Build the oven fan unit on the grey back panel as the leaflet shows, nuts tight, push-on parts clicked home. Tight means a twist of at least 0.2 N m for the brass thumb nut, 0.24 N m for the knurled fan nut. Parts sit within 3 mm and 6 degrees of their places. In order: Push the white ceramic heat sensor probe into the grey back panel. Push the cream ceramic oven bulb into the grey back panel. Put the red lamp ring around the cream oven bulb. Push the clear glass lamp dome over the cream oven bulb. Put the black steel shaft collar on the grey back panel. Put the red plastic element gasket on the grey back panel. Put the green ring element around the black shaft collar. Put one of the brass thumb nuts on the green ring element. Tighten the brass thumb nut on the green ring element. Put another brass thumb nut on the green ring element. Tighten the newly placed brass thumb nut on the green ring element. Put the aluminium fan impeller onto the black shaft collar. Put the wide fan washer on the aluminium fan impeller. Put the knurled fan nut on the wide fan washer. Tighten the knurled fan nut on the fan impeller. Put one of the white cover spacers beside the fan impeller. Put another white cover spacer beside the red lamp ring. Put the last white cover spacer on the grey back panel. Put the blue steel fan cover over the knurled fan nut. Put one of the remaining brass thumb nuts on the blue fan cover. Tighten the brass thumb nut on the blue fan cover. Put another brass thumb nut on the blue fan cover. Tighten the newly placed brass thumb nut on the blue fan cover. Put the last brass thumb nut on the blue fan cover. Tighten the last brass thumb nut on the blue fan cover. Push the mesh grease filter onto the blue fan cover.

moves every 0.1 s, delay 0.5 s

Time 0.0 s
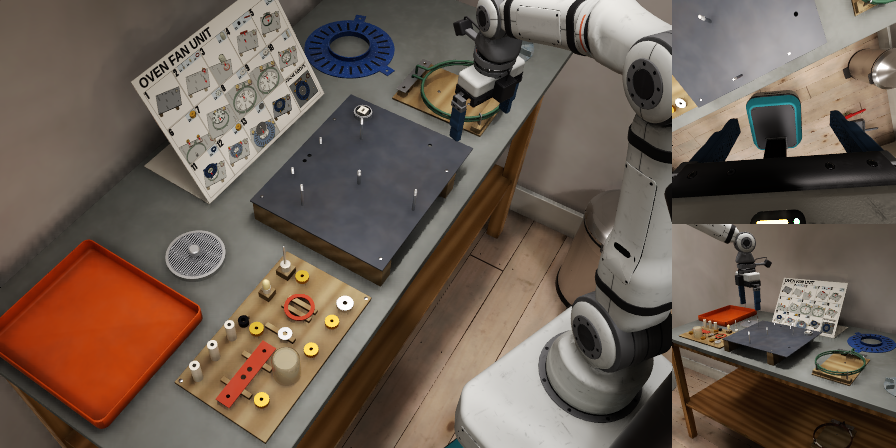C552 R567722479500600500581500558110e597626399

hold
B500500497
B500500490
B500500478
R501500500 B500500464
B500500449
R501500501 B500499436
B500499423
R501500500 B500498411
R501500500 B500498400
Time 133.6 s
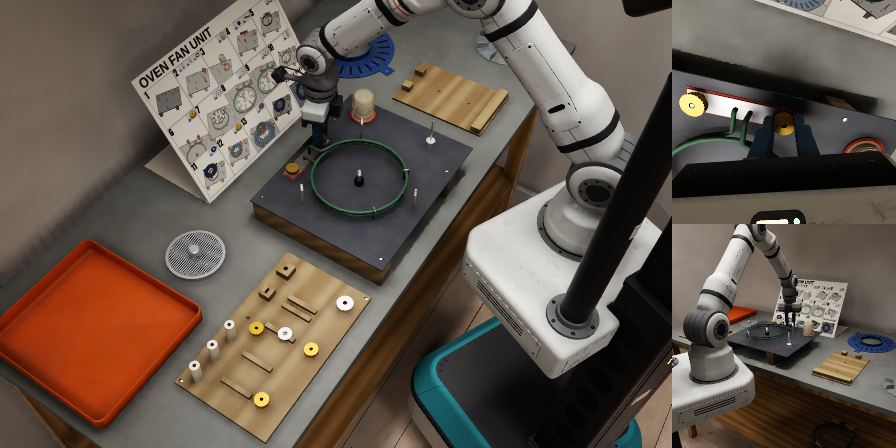C552 R495771518500600500546500589023e557651485

R501499500500560500500
R501499500500561500500
R501499500500561500500
R501499500500561500500
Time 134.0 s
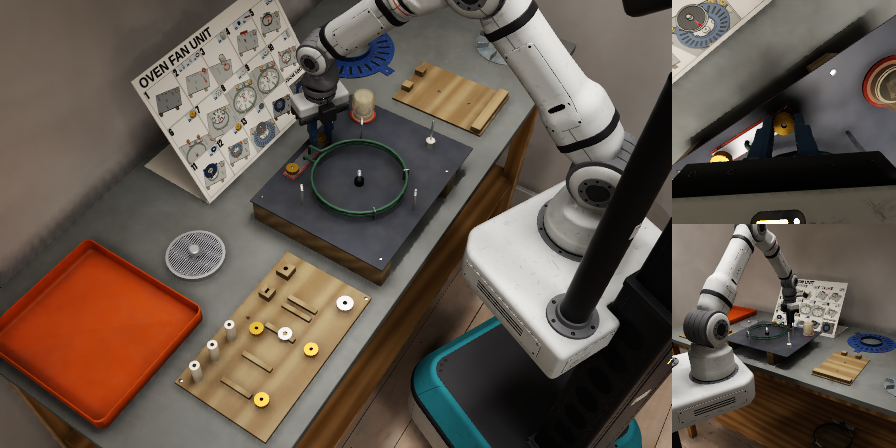C552 R495771518500600500597500525023e557651485

R501499500500560500500
R501499500500560500500
R501499500500560500500
R501499500500557500500
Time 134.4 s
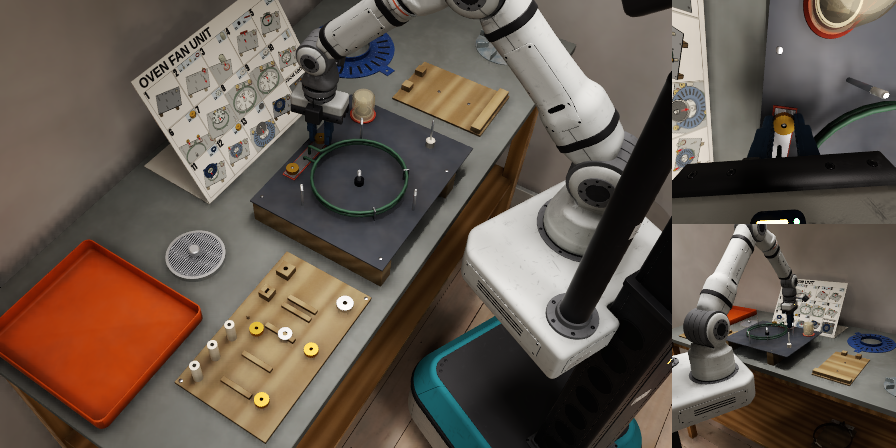C552 R495771518500600500584500446023e557651485

R501499500500538500500
hold
hold
hold
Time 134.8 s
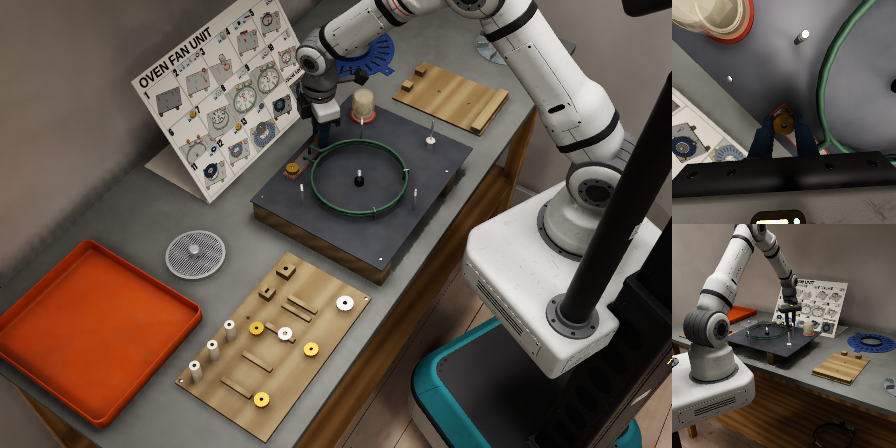C552 R495771518500600500506500400023e557651485

R501499500500499500510
R501499500500495500508
R501499500500476500500
R500499500500454500500
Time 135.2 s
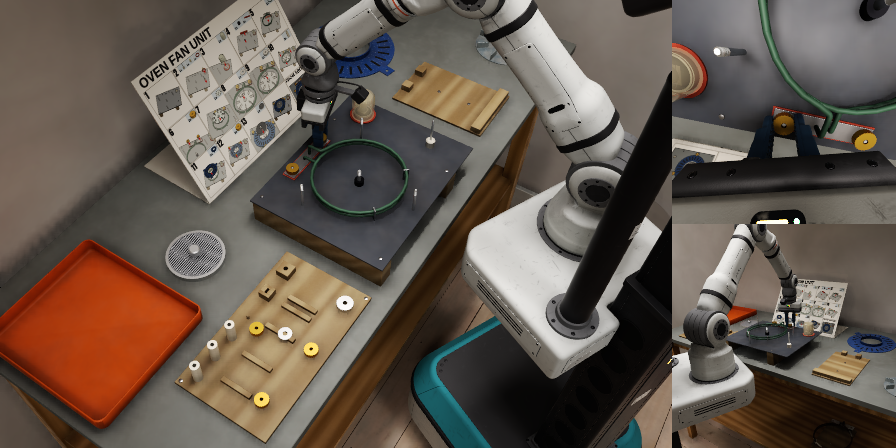C552 R495771518500600500473500404023e557651485

R500500500500442500500
R500500500500440500500
R500500500500440500500
R500499500500439500500
R500500500500439500500
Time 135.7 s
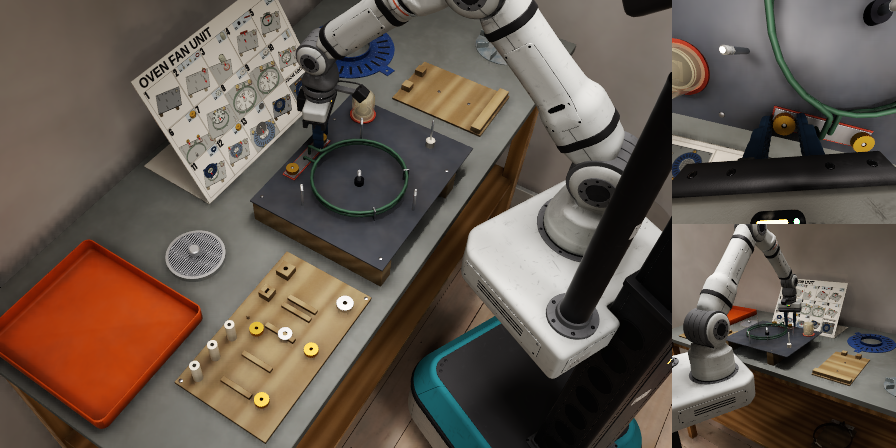C552 R495771518500600500493500400031e557651485

R500500500500440500500
R500500500500440500500
R500500499500440499500
R500499499500439499500
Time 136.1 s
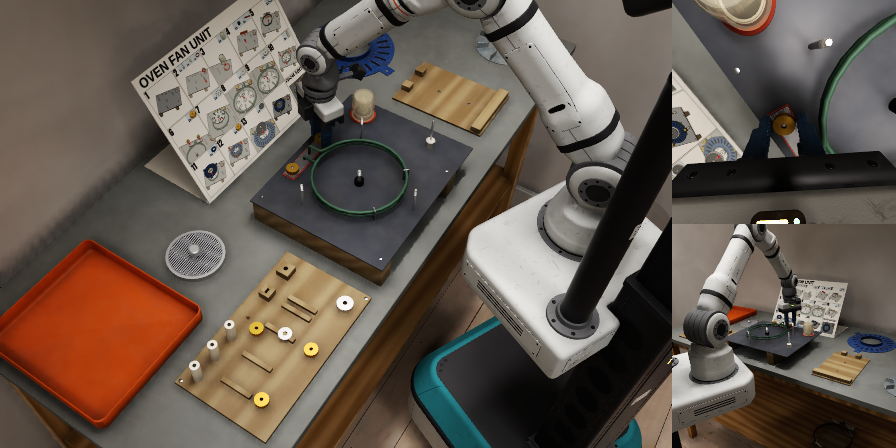C552 R495771518500600500569500427031e557651485

R500500500500439500500
R500500500500440500500
R501500500500440500500
R500499500500440500500
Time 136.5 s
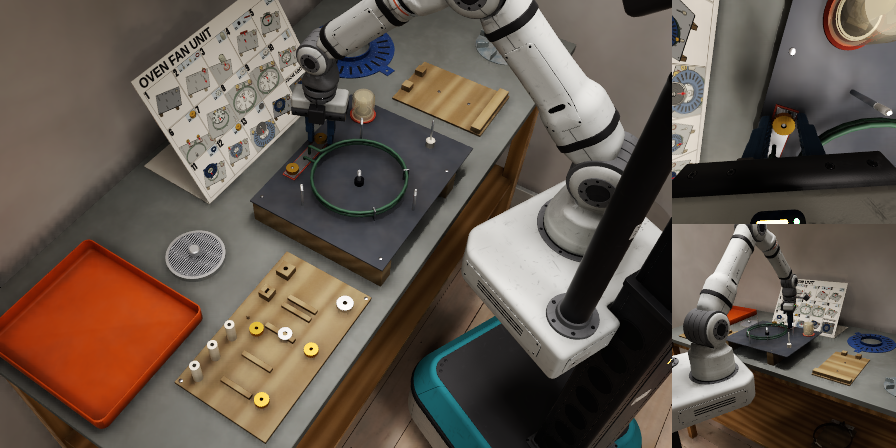C552 R495771518500600500600500502031e557651485

R500499500500440500500
R500500500500440500500
R500500500500439500500
R500500500500439500500
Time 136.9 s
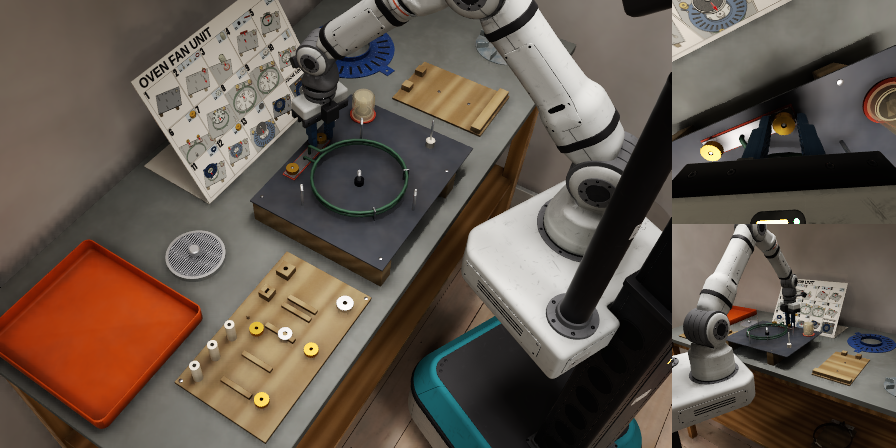C552 R495771518500600500566500575031e557651485

R500500500500439500500
R500500500500440500500
R500500500500440500500
R501499500500440500500
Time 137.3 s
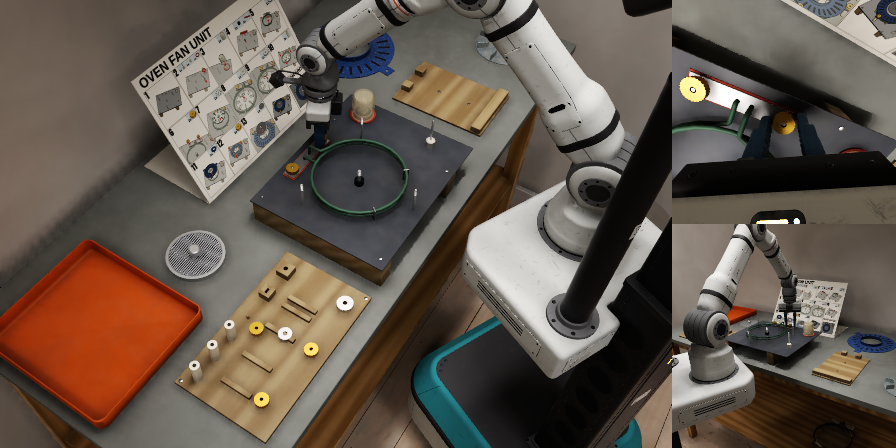C552 R495771518500600500478500598031e558651485

R501500500500439500500
R500500500500440500500
R500500500500440500500
R500499500500440500500
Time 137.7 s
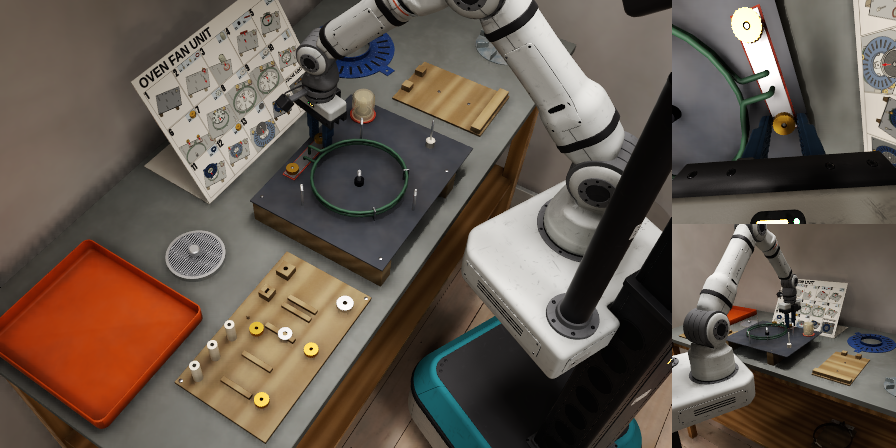C552 R495771518500600500419500558031e557651485

R500499500500443500500
R500500500500462501500
hold
hold
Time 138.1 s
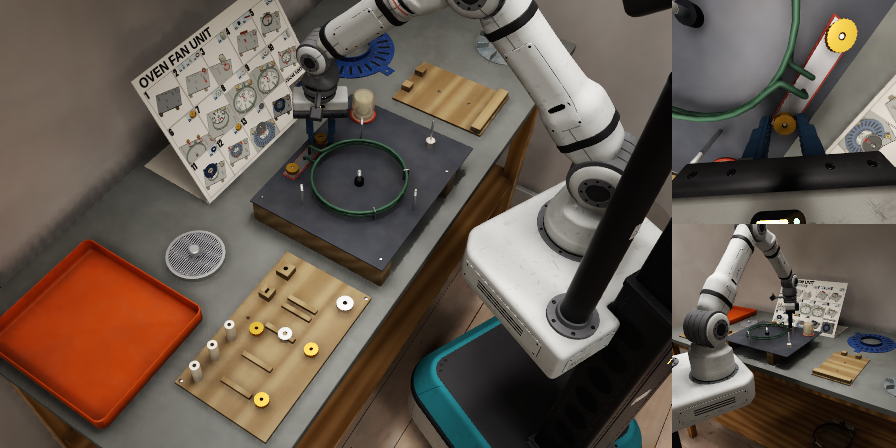C552 R495771518500600500402500479031e557652485

hold
hold
R500499500500501500469
R500499500500505500500
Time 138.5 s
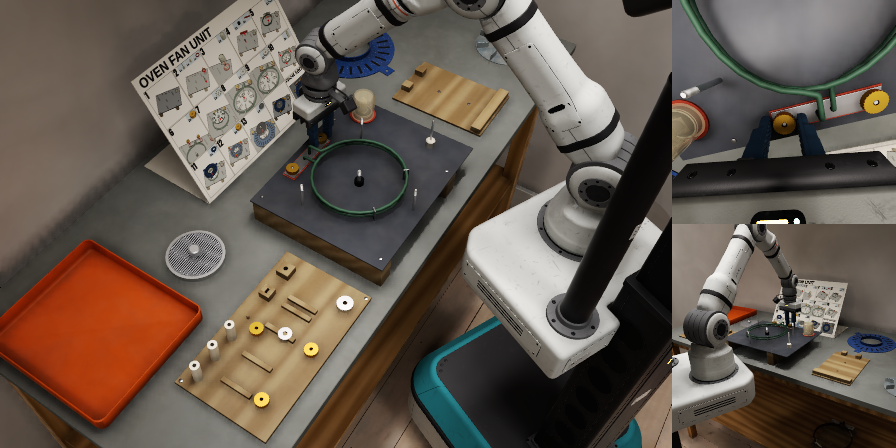C552 R495771518500600500435500424031e557651485

R500500500500524500500
R500500500500545500500
R500500500500557499500
R500500500500560499500
R500500500500561500500
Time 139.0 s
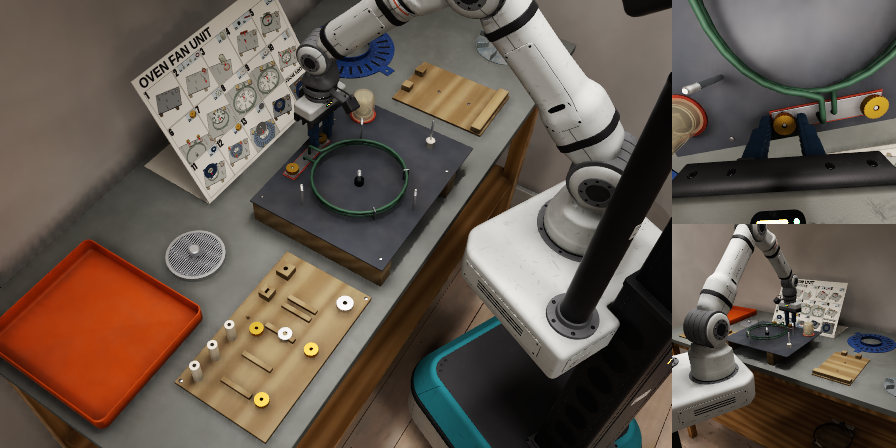C552 R495771518500600500434500425031e558651485

R500500500501561500500
R501500500501560500500
R501500500500560500500
R501500500500560500500
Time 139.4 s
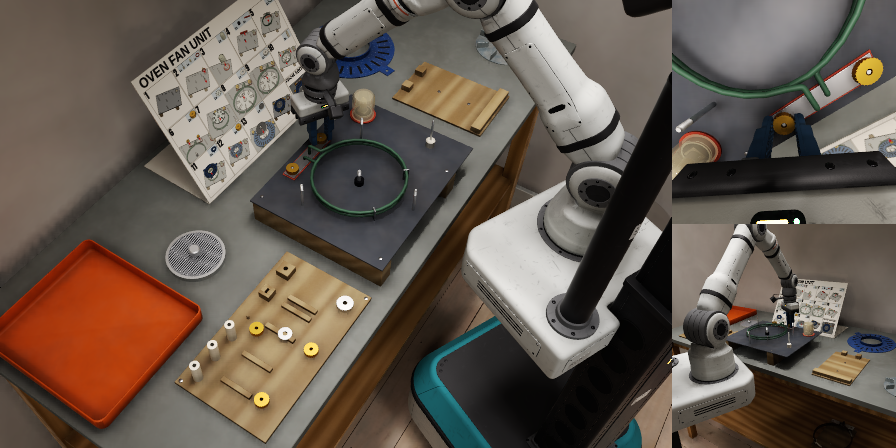C552 R495771518500600500401500486025e557651485

R501500500500561500500
R501500500500561500500
R501500500500561500500
R501500500500560500500
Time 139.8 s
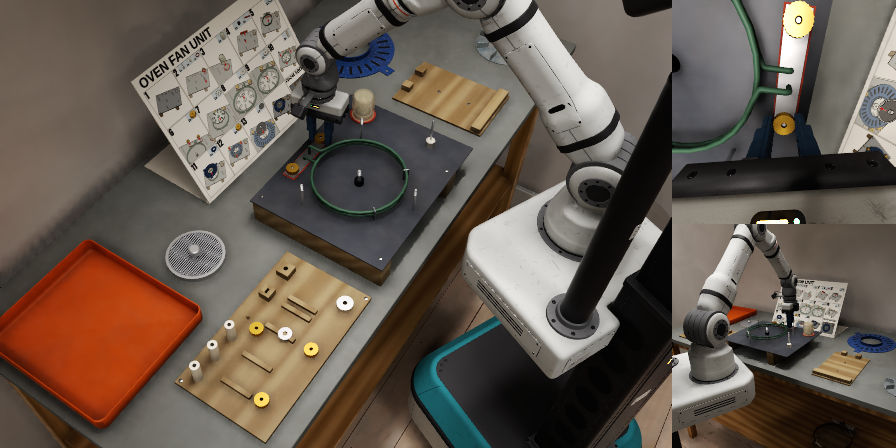C552 R495771518500600500423500564025e557651485

R501500500500560500500
R501500500500560500500
R501500500500561500500
R501500500500561500500
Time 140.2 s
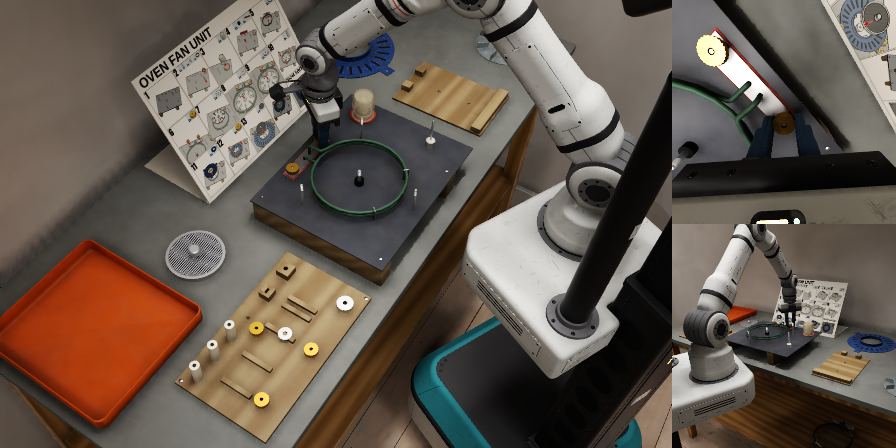C552 R495771518500600500485500599025e557651485

R501500500500560500500
R501500500500560500500
R501500500500560500500
R501500500500561500500
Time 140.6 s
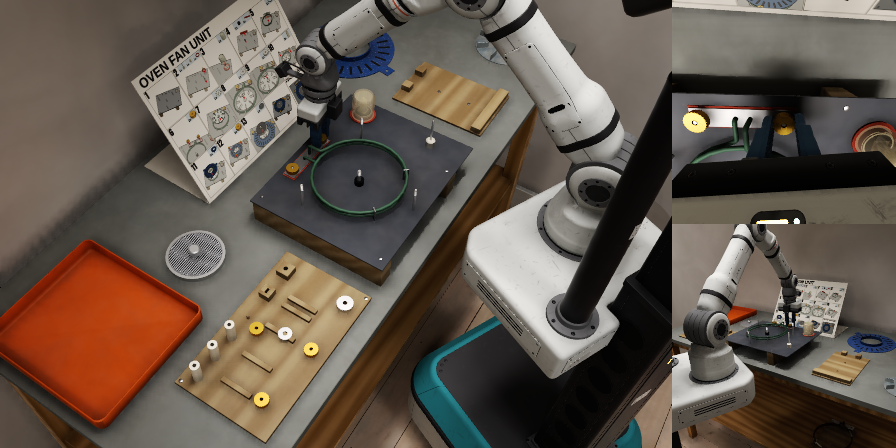C552 R495771518500600500571500570025e557651485

R500499500500561500500
R500499500500561500500
R500499500500560500500
R500499500500560500500
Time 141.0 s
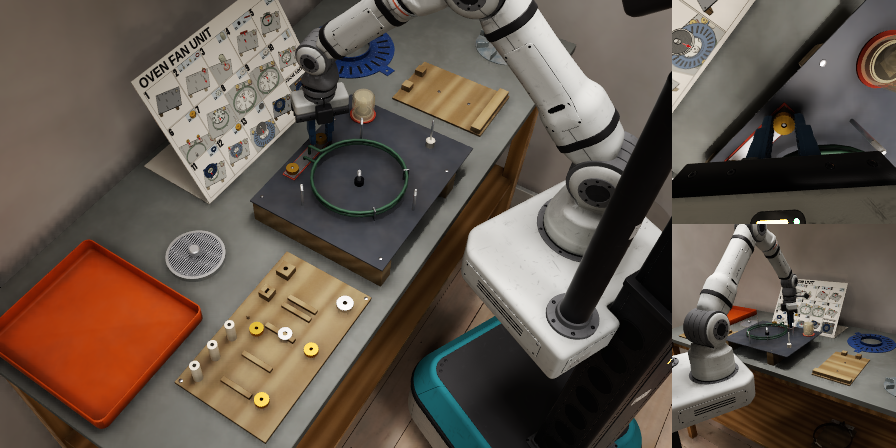C552 R495771518500600500600500505025e557651485

R500499500500560500500
R500499500500561500500
R500499500500557500500
R500499500500537500500
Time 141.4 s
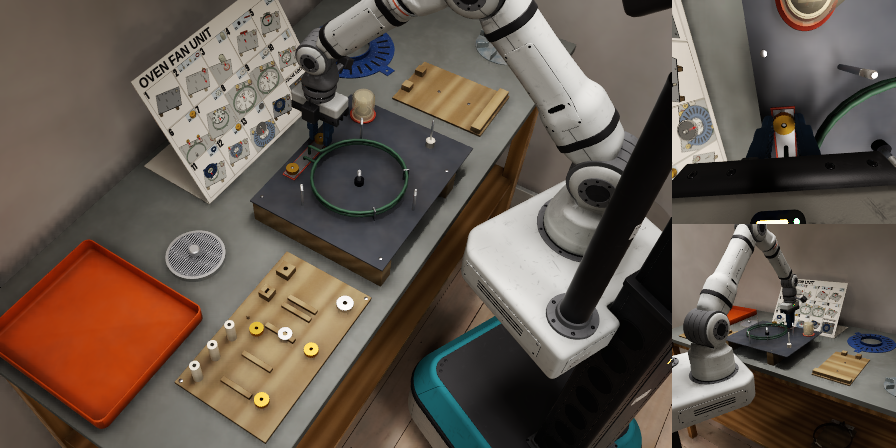C552 R495771518500600500571500429025e557651485

R500499500500516500500
hold
hold
hold
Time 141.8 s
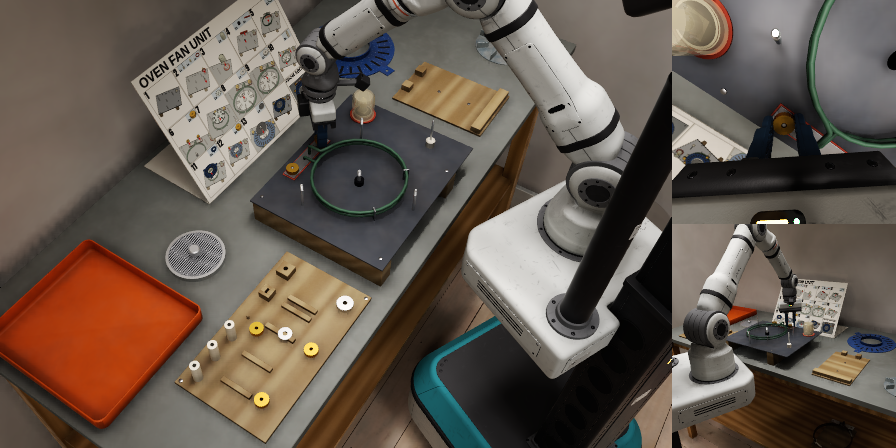C552 R495771518500600500495500400025e557651485

hold
hold
R500498500
hold
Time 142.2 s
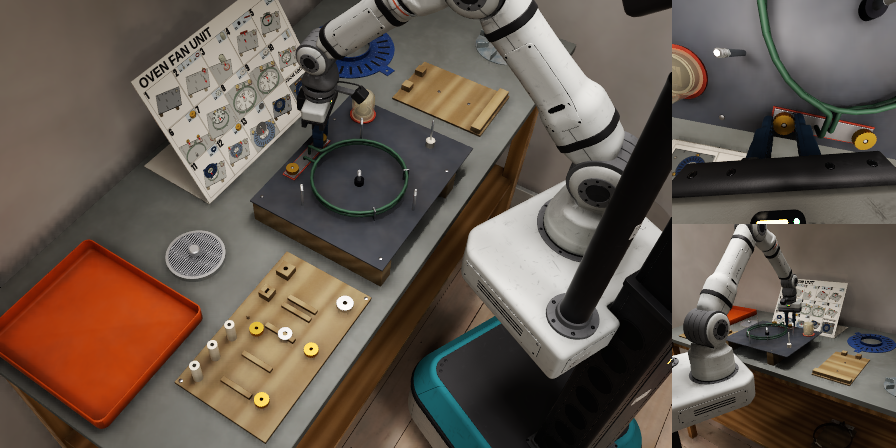C552 R495771518500600500473500404025e557651485

hold
R500498500500499500510
R500498500500495500506
R500498500500476500500
R500500500500456500500
R500501500500443500500
R501501500500441500500
R501500500500440500500
R500499500500440500500
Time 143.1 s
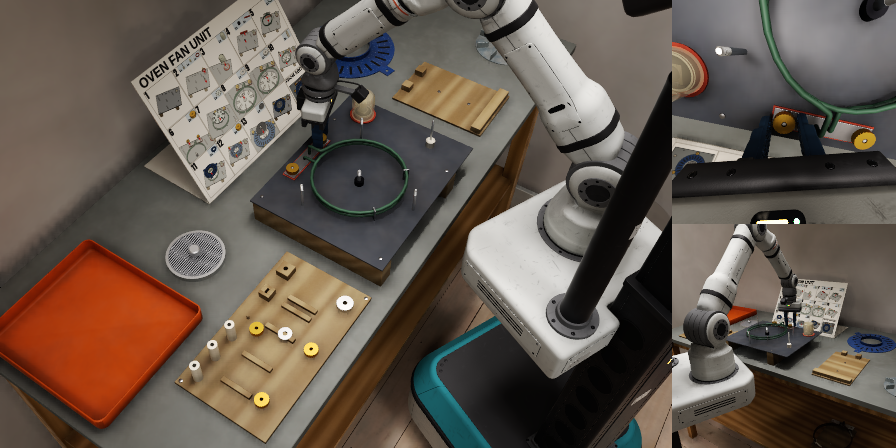C552 R495771518500600500478500403031e558651485

R500499500500440500500
R500500500500441500500
R500500500500441500500
R500500500500440500500
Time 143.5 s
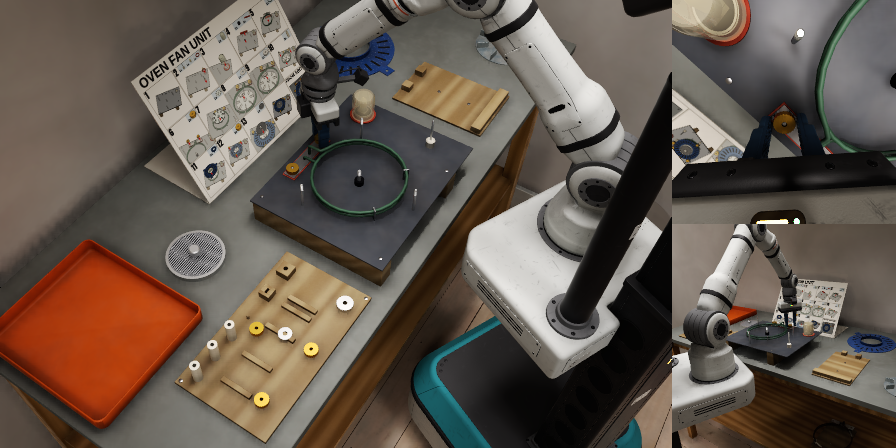C552 R495771518500600500551500414031e558651485

R500500500500440500500
R500500500500440499500
R500500500500440499500
R500500499500440500500
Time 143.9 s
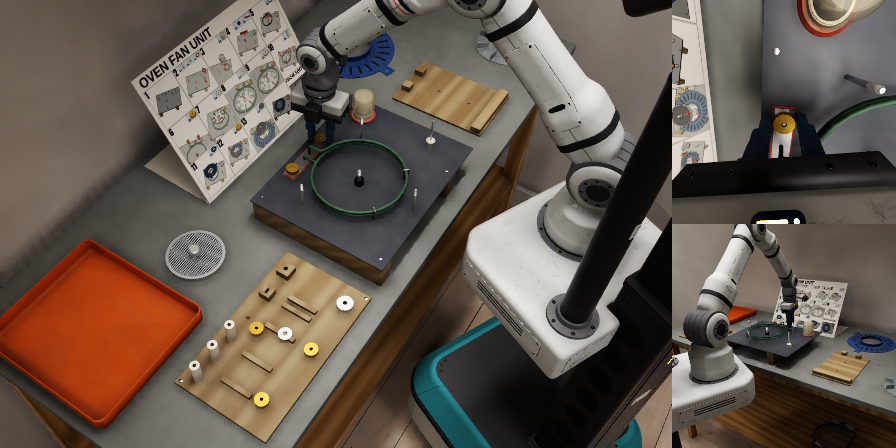C552 R495771518500600500599500489031e558651485

R501500499500441500500
R501499500500441500500
R500499500500440500500
R500500500500440500500
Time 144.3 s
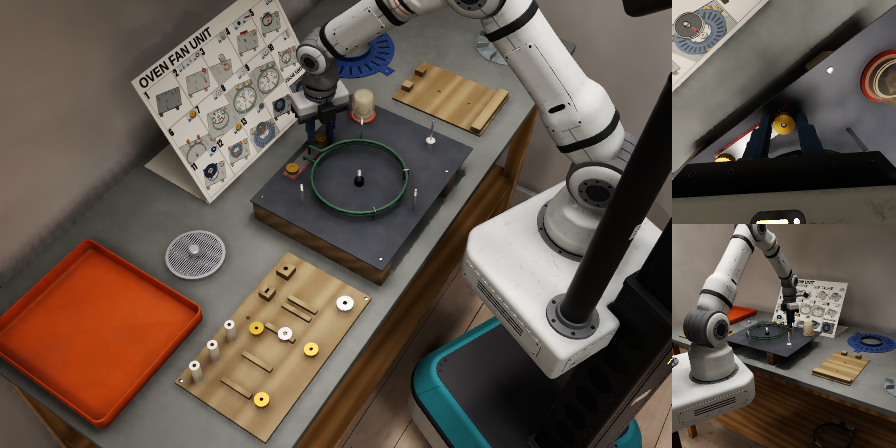C552 R495771518500600500581500558031e557651485

R500500500500441500500
R500500500500441500500
R500500500500440500500
R500500500500440500500
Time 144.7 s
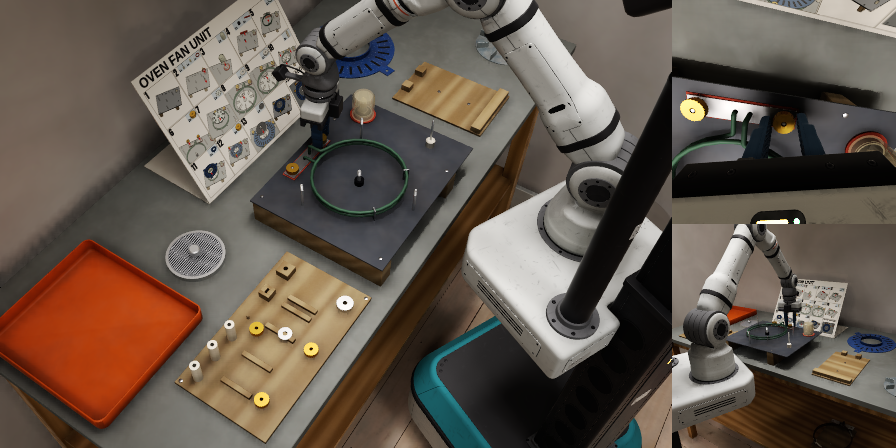C552 R495771518500600500513500599031e558651485

R500500500500440500500
R500499500500441500500
R500499500500441500500
R500499500500440500500
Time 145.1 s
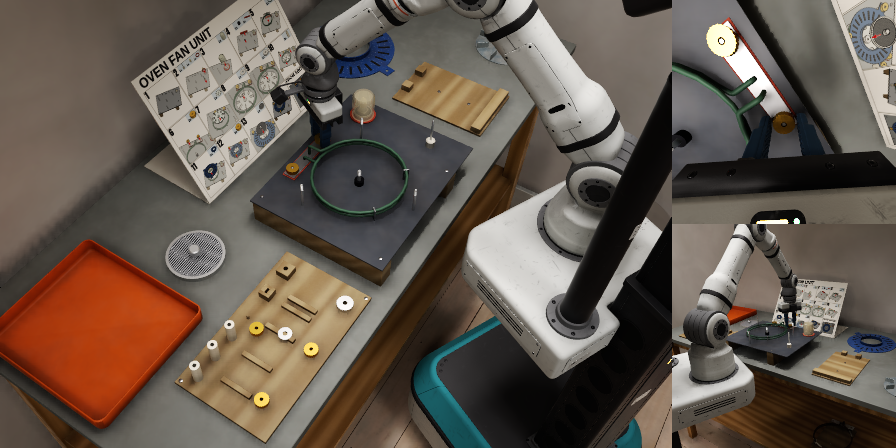C552 R495771518500600500436500577031e557651485

R500500500500440500500
R500500500500444500500
R500500500500463500500
hold
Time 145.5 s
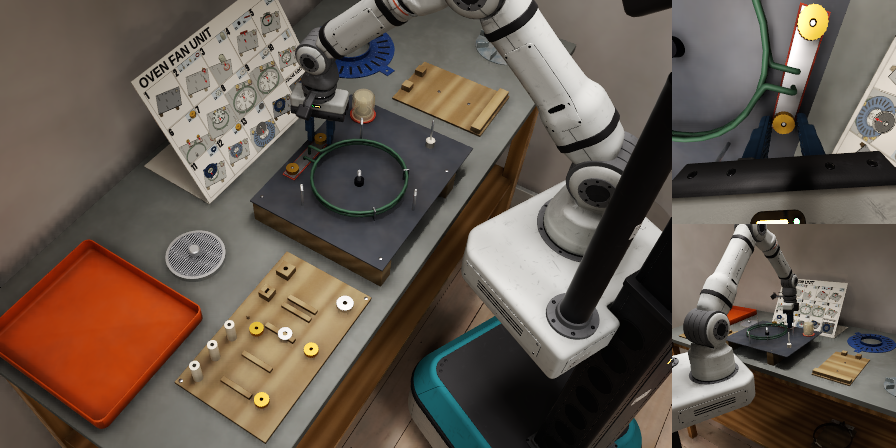C552 R495771518500600500400500505031e557651485

hold
hold
hold
R501500500500500500469
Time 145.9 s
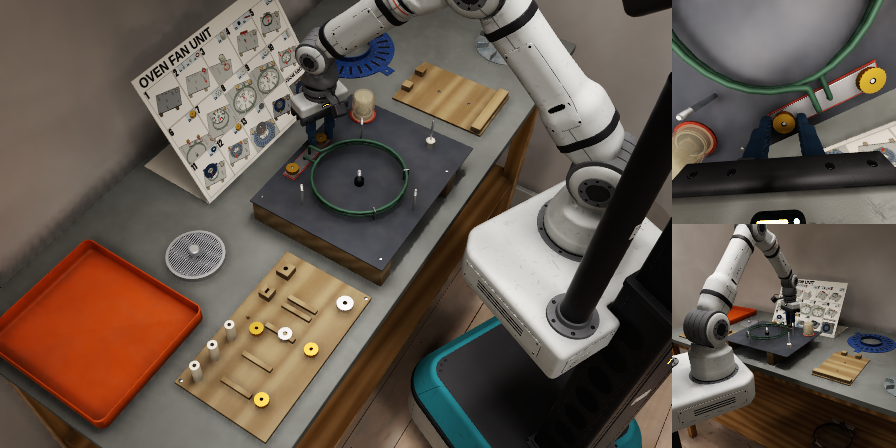C552 R495771518500600500426500433031e557651485

R501500500500504500500
R500500500500523500500
R500500500500544500500
R500499500500556500500
R500499500500558500500
R500499500500559500500
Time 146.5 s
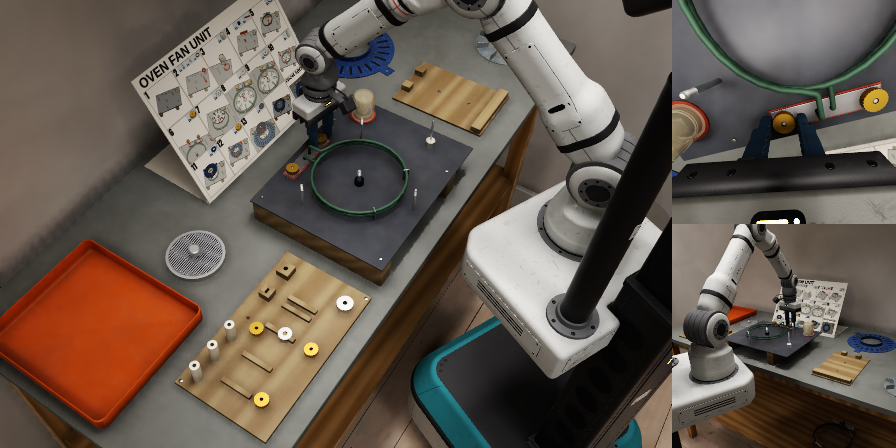C552 R495771518500600500429500430027e557651485

R500499500500559500500
R500499500500559500500
R500499500500558500500
R500499500500558500500
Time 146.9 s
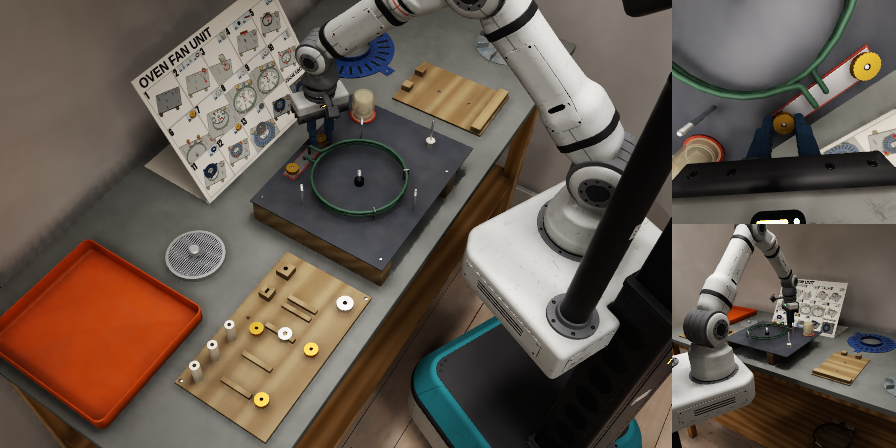C552 R495771518500600500402500480024e557651485

R500499500500558500500
R500499500500559500500
R500499500500559500500
R500499500500559500500
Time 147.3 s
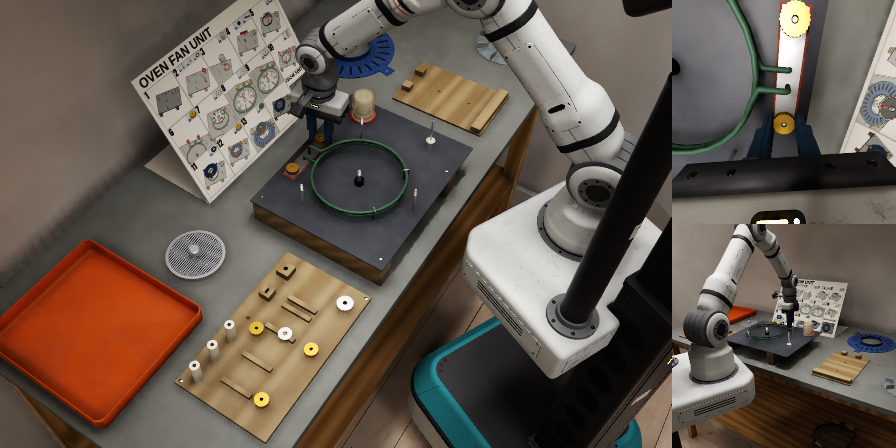C552 R495771518500600500418500558024e557651485

R500499500500558500500
R500499500500558500500
R500499500500558499500
R500499500500559499500
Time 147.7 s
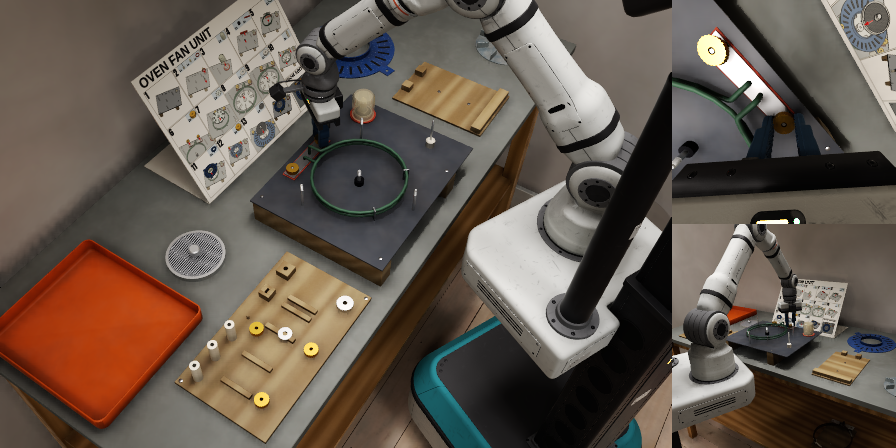C552 R495771518500600500495500600024e558651485

R500499500500559500500
R500499500501559500500
R500499500501558500500
R500499500500558500500
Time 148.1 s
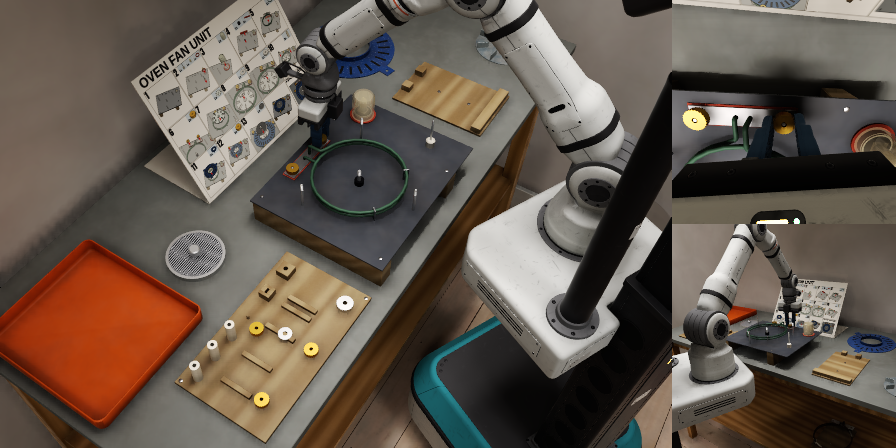C552 R495771518500600500568500573024e557651485

R500499500500559500500
R500499500500560500500
R500499500500556500500
R500499500500537500500
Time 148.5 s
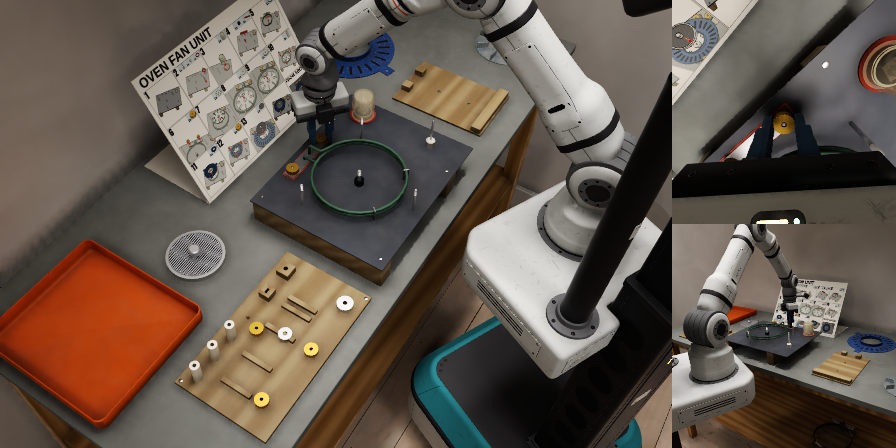C552 R495771518500600500600500501024e557651485

hold
hold
hold
R500500500500508500500
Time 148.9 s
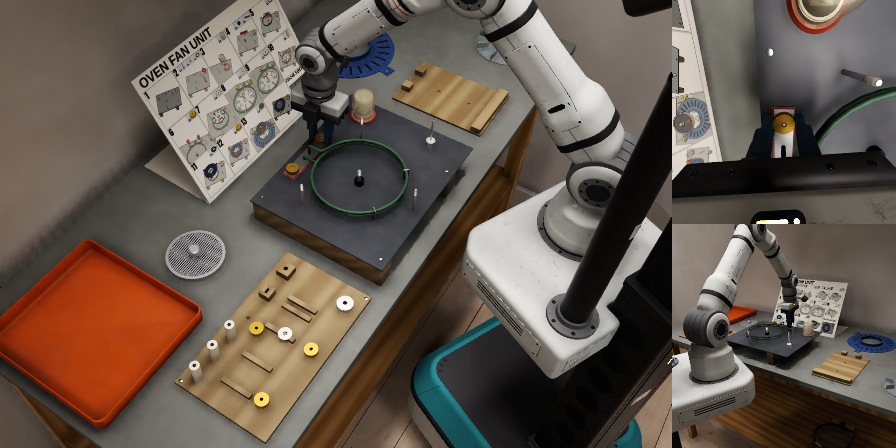C552 R495771518500600500577499436024e557651485

R500500500501514500500
R500500500500513500500
hold
R500500500500503500500
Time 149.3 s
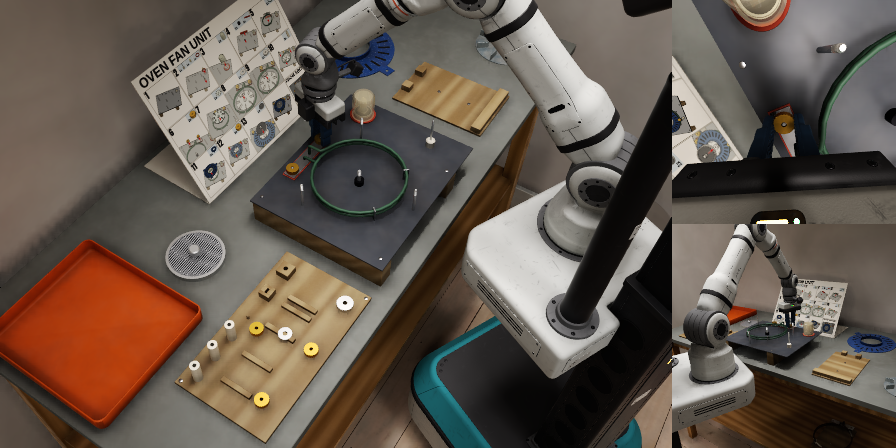C552 R495771518501600500561499421023e557651485

hold
hold
hold
hold
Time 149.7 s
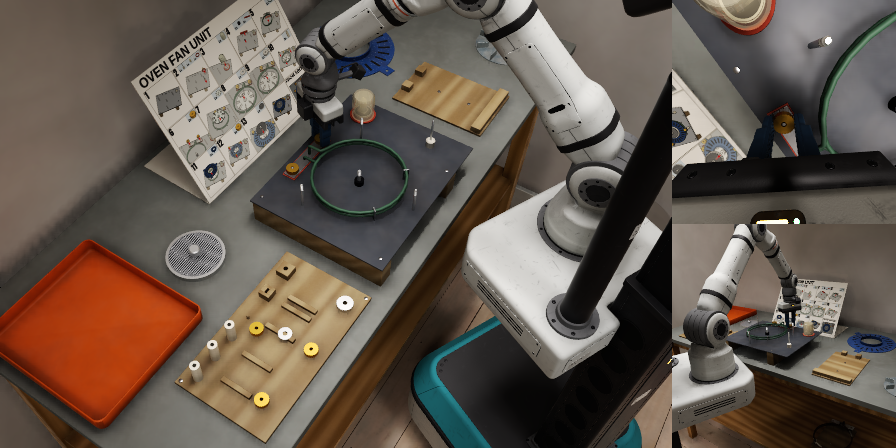C552 R495771518500600500551500414024e557651485

hold
hold
hold
R500501500500501500510
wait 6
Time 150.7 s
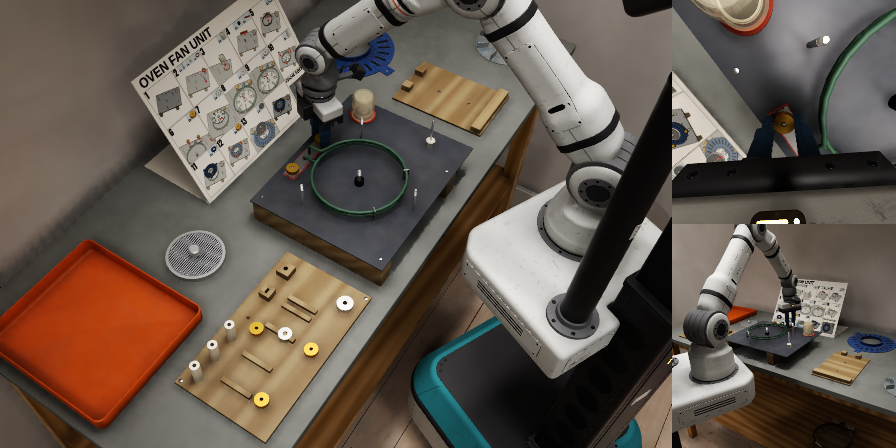C552 R495771518500600500550500414024e557651485

hold
R501488501
R503476503500500500504
R510463509
R519458516
R529462525
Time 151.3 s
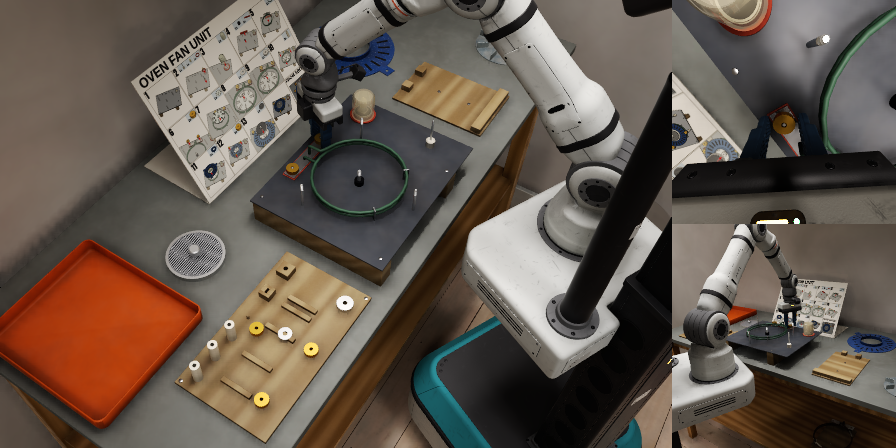C552 R495771518501600500550500413034e557652485

R537470532
R541482537500500500500
R543489538
R544496539
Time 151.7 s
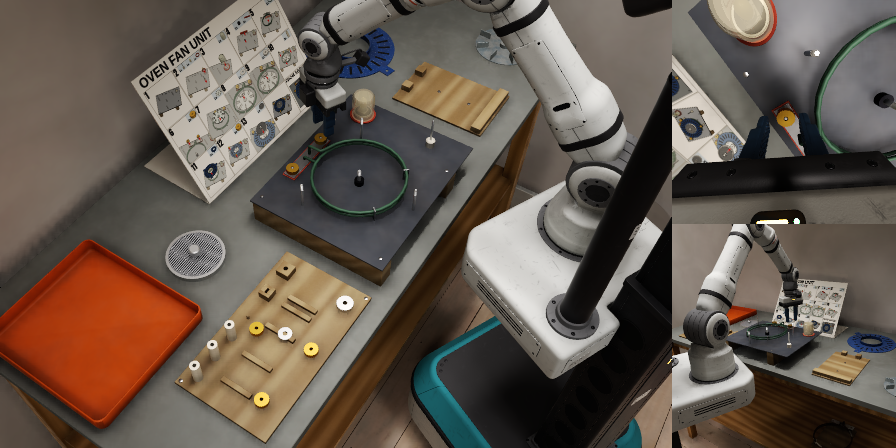C552 R500757522500600500550500413038e564645484

R544500539
R544505539
R544507539
R544509539
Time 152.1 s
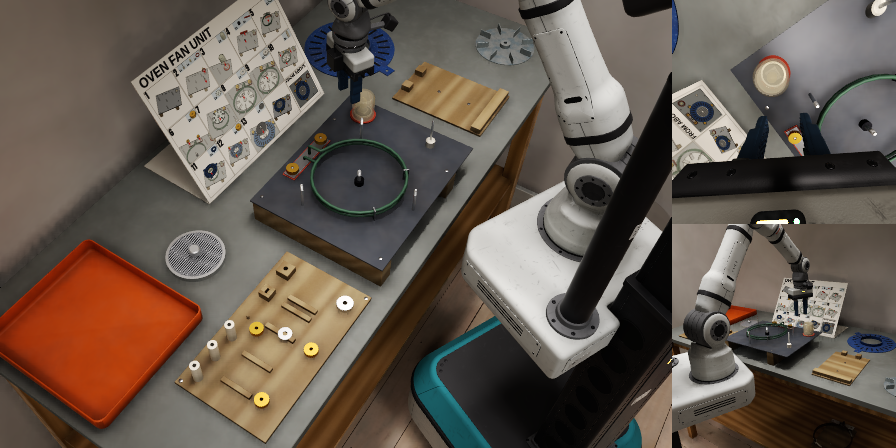C552 R514750535500600500549500413038e576640486

R543510539
R543512538
R543513538
R543514538
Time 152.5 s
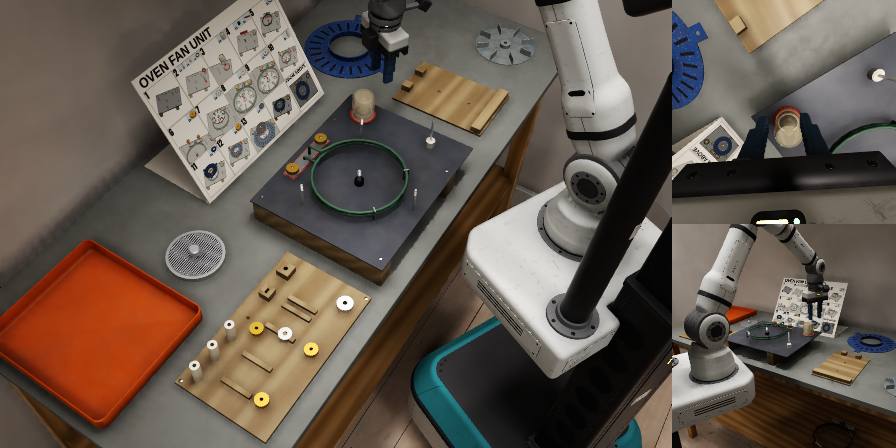C552 R535752552500600500550500413038e583639493

R543515538
R542516538
R542516538
R542517538
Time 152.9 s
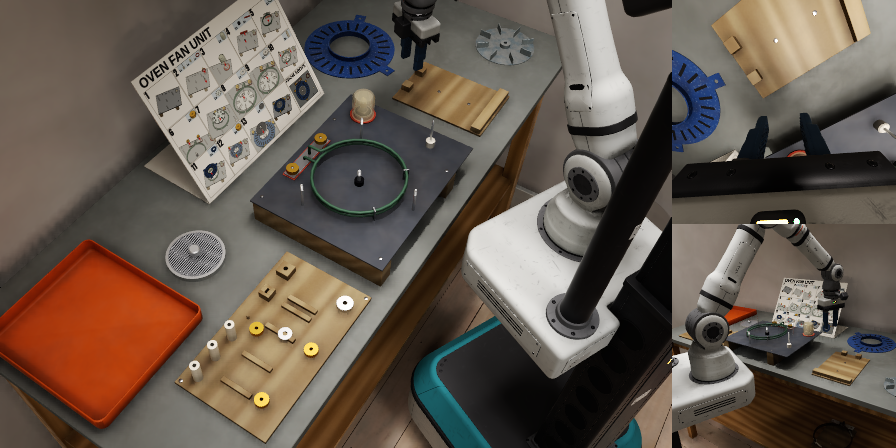C552 R550756565500600500550500413038e589641501

R543517537
R542518537
R542518537
R541519537
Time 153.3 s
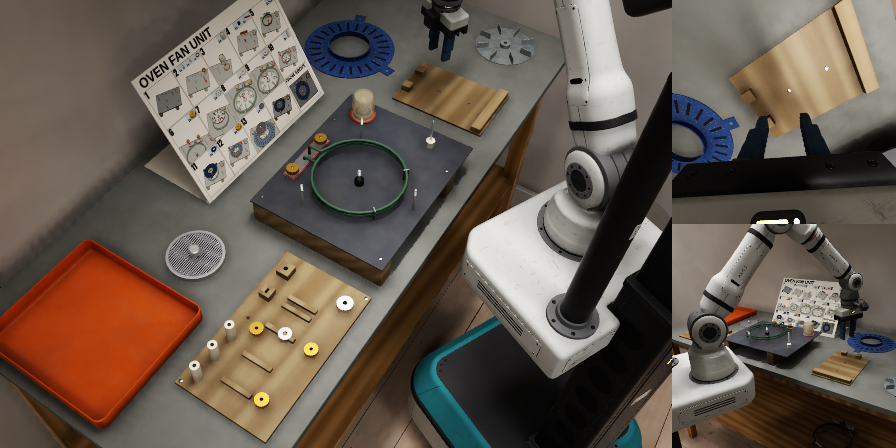C552 R570763582500600500549500413038e595646512

R542519537
R542519537
R541519537
R538517534
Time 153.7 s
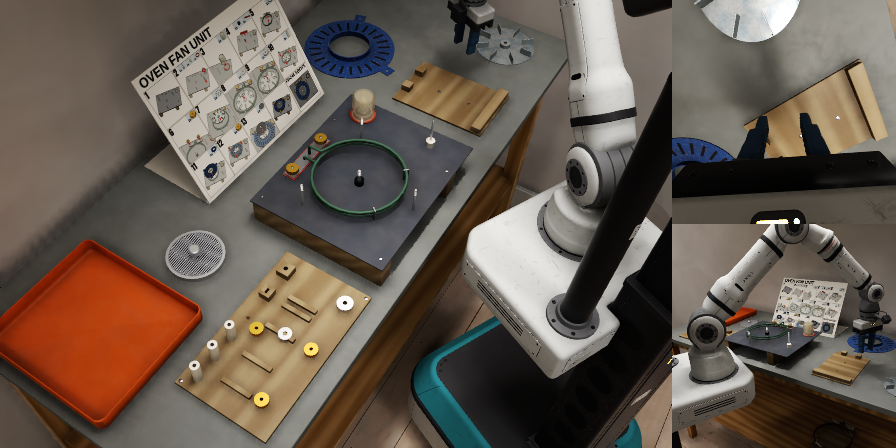C552 R585769594500600500549500413038e602654522

R533514529
R525510522
R517507516
R509503508
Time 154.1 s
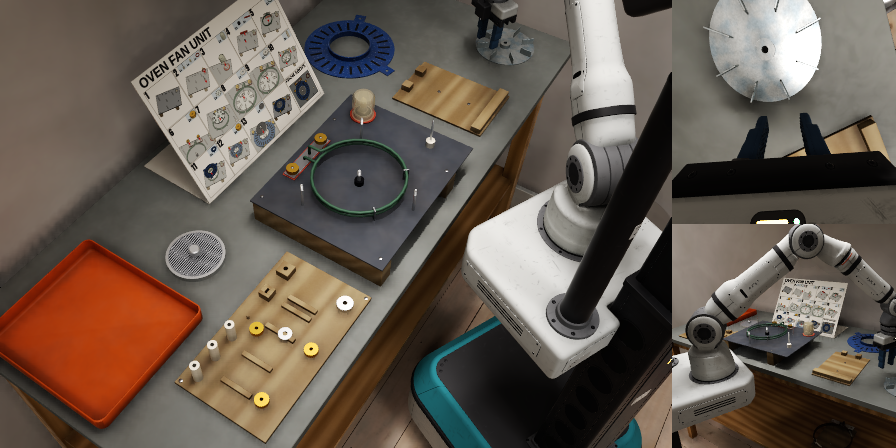C552 R604778611500600500550500413038e611665533

hold
R500499500
hold
hold
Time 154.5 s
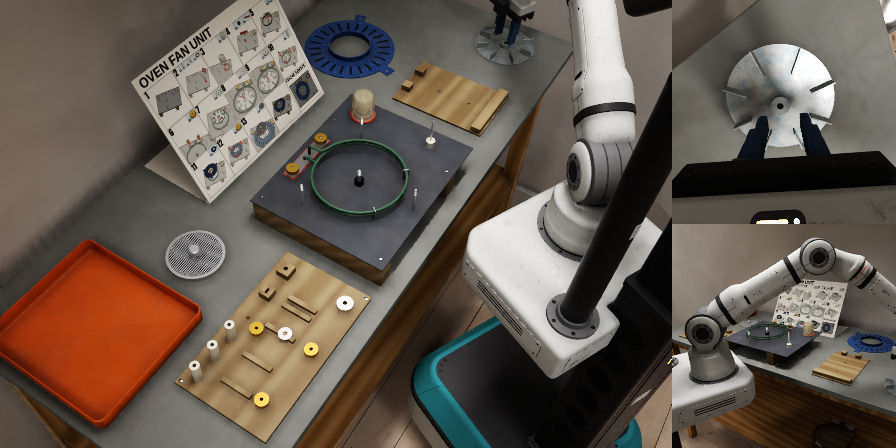C552 R613782618500600500550500413038e616674539

R500506500
R500513501
R500517501
R500515501
R500508499
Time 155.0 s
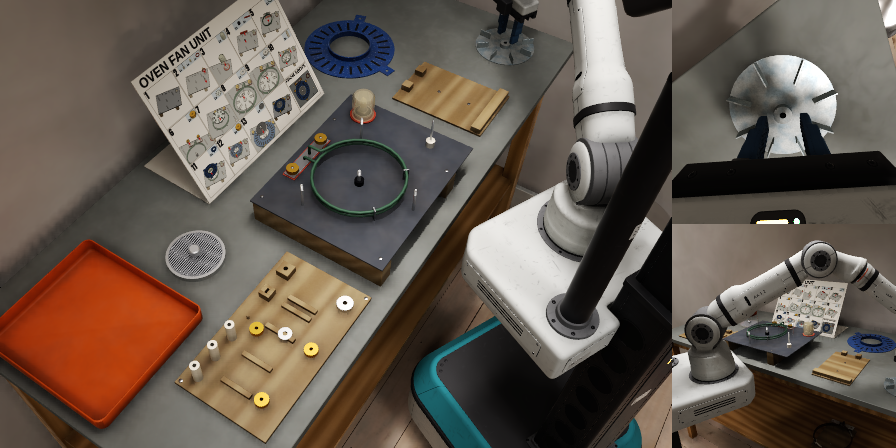C552 R614782619500600500549500413038e617675539

R500503500
hold
R500500500500500500475
hold
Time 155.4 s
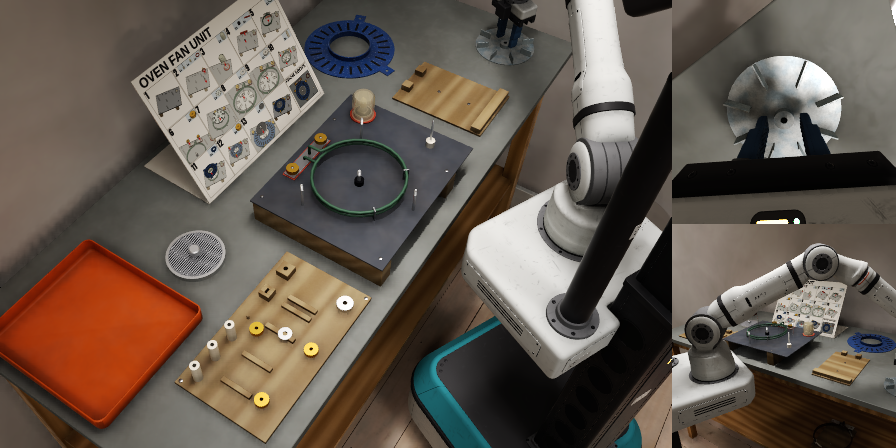C552 R614787619500600500549500413038e617678541

hold
hold
hold
hold
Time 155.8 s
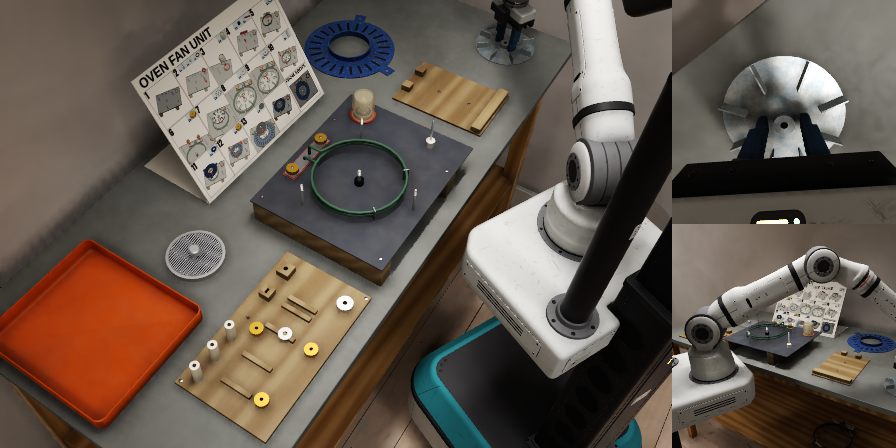C552 R613789619500600500549500413038e617679541

hold
hold
R499490498
R496479495
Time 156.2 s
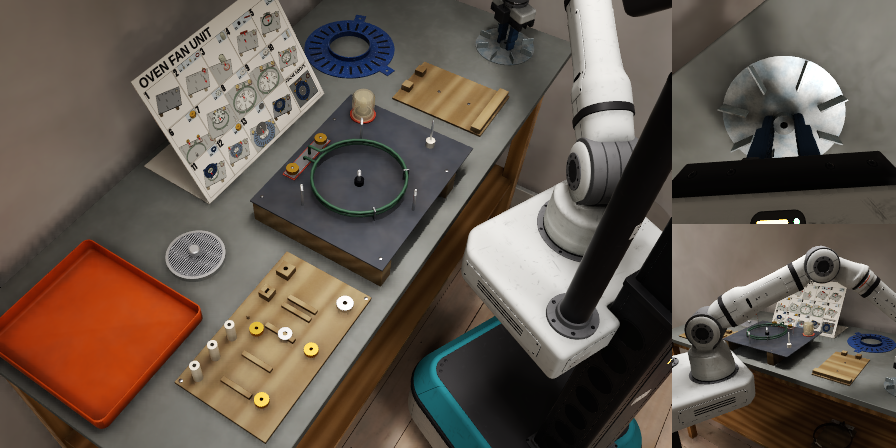C552 R613789619500600500550500413024e617679541

R489466485
R481462473
R474463464
R470467458499499500500
R468471455
R467474454499499500500
R466476453500499500500
